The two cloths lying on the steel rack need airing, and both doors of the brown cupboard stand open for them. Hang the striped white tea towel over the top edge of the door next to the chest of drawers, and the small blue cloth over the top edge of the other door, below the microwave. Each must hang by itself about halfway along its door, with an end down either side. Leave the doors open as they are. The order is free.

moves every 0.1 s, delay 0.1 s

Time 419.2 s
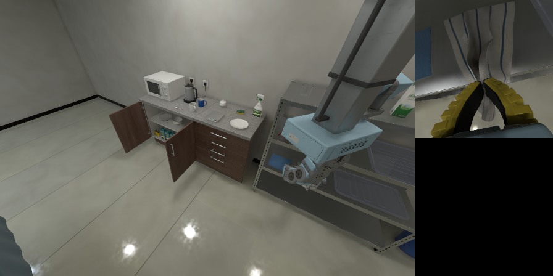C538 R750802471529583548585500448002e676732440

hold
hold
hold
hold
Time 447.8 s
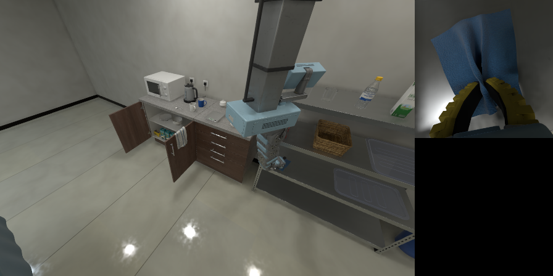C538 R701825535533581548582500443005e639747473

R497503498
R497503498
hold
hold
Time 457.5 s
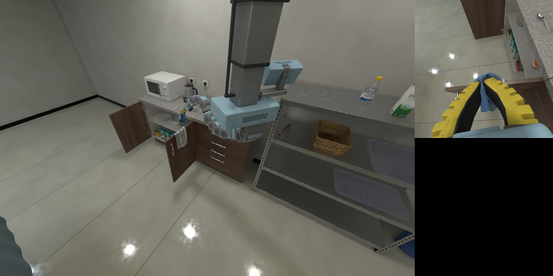C538 R439687589440574529543500590001e507670533

B470539501
B469541501
B466544501
B465546501
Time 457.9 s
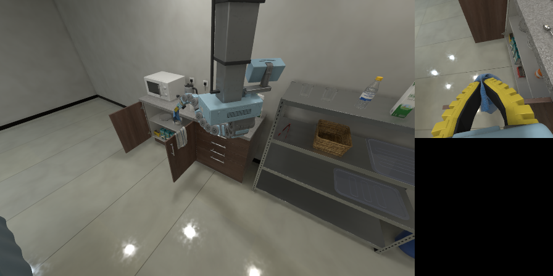C538 R420687601440574529543500590001e489670544

B463548501
B462549501
B461551501
B460553501
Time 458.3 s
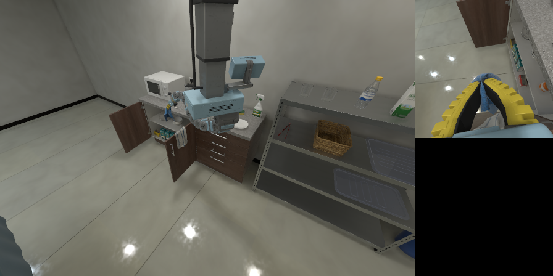C538 R394687616440574528542500591001e459670562

B459555501
B458555501
B457556501
B456558501
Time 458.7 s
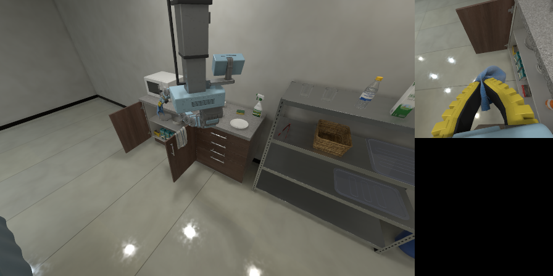C538 R371687631439574528542500591001e440670575

B456558501
B456559501
B456559501
B455559501
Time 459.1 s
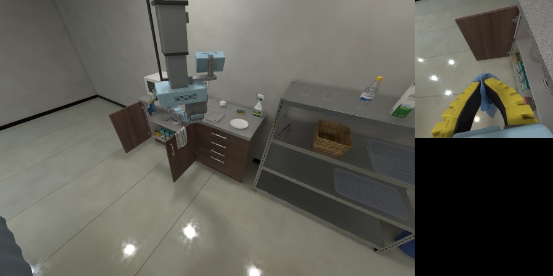C538 R343687648439574528542500591001e412670592

B455559501
B456559501
B456559501
B456558501
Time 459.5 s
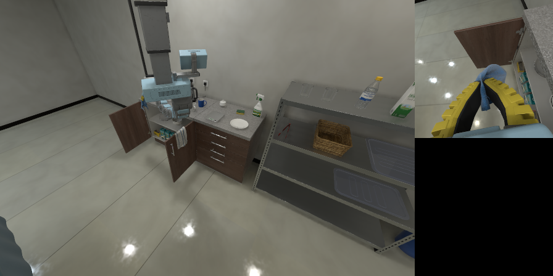C538 R315687665439574528542500591001e384670610

B457557501
B459556501
B460555501
B460554501
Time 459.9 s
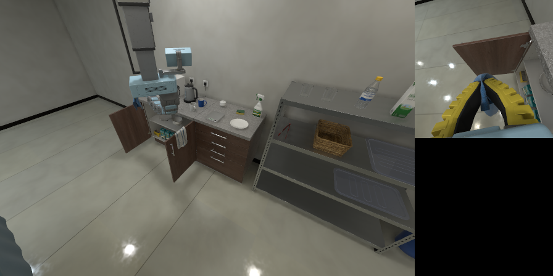C538 R284687684439574528541500591001e350670631

B461553501
B462551501
B463549500
B465547500
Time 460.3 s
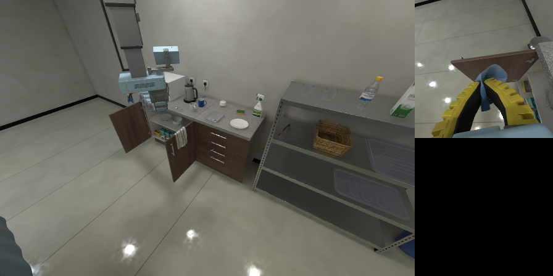C538 R259687699439574528541500591001e326670646

B467545501
B469543501
B470541501
B472538501
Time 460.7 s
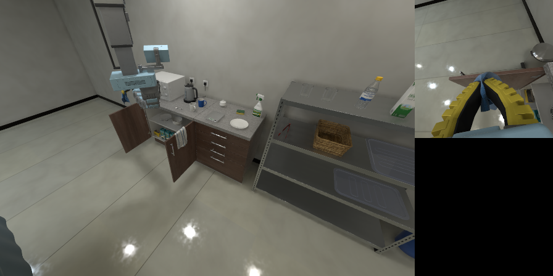C538 R238687712439574528541500591001e305670659

B474535501
B476532500
B478530500
B480527501
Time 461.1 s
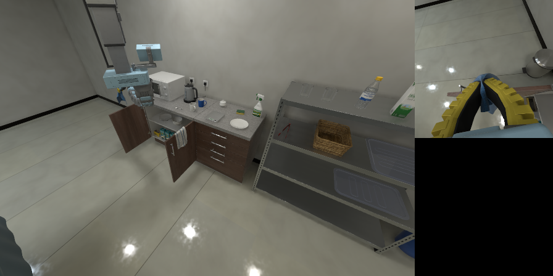C538 R222687722439574527541500591001e290670669

B483524501
B485521500
B487517500
B490514500
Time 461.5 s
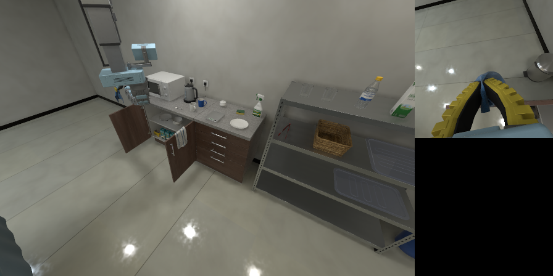C538 R211687729439574527541500591001e280670675

B492511500
B494508500
B497505500
hold
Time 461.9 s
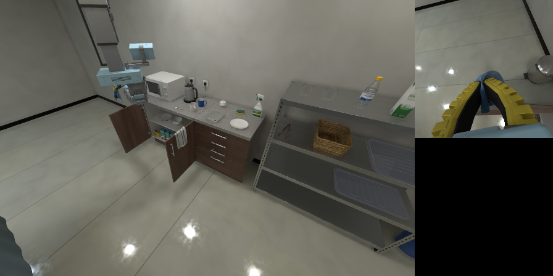C538 R206687732439574527540500591001e276670677

hold
hold
hold
hold
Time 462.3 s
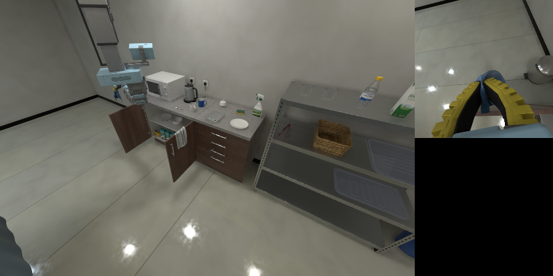C538 R207687732439574527541500591001e276670677

hold
hold
hold
hold
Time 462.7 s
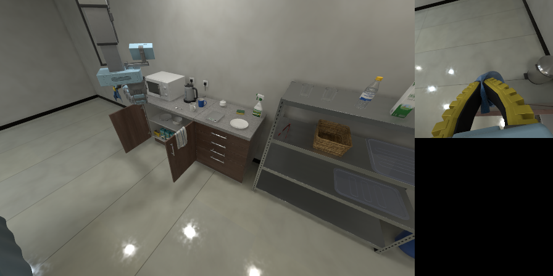C538 R206687732439574527541500591001e276670677

R503517502500501500500
R506535504500502500500
R508545504500502500500
R508547504500503500500
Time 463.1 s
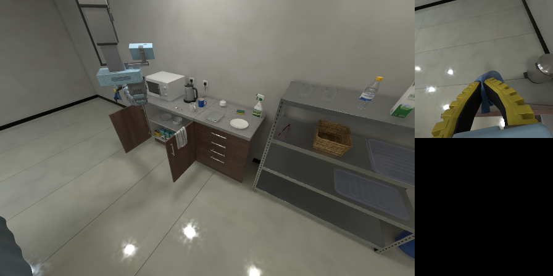C538 R208697733440575528542500591001e277679675

R508547505500503500500
R508547504500502500500
R512542500501502501500
R516536494501502501500
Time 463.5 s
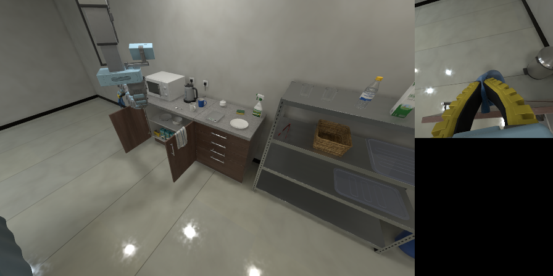C538 R211716735441575529545500589001e280689673

R519534489500502500500
R520532488e511530481
R520526487500501500500e512527482
R520521487500501499500e510521482
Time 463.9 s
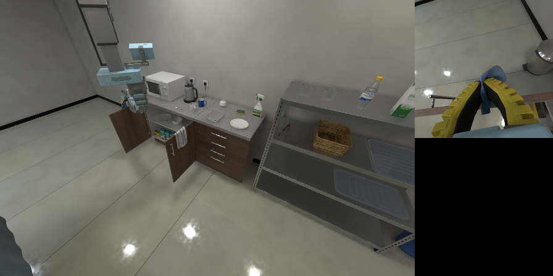C538 R221732730441574532547500588001e286706662

R520520487499501498500e510518483
R519518487499501498500e510516485
R516519490499501498500
R512521493499501498500
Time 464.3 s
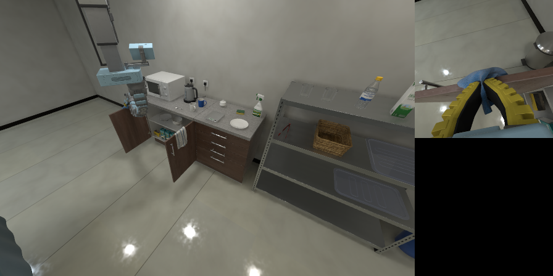C538 R228739725443575532549500587001e289712657

R507520496499501498500
R503520498498500497500
R501520500
R499517502
